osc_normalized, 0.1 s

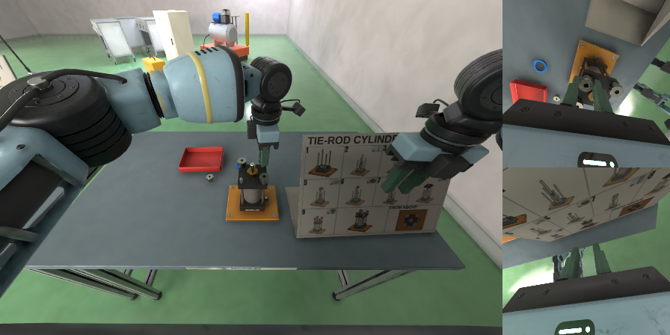R 417 -309 220, 0 1 -100, -7 -100 -1, 26. L 551 -33 183, 0 0 -100, -99 -10 0, 25. Base. Head 0 45. Camera 192 0 502, 71 0 -71, 0 -100 0

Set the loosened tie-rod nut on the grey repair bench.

[0.000, 0.000, 0.000, 0.000, 0.000, 0.000, 0.53, 0.000, 0.000, 0.000, -0.001, -0.001, 0.007, 0.68, 0.000, 0.000, 0.000, 0.000, 0.000]
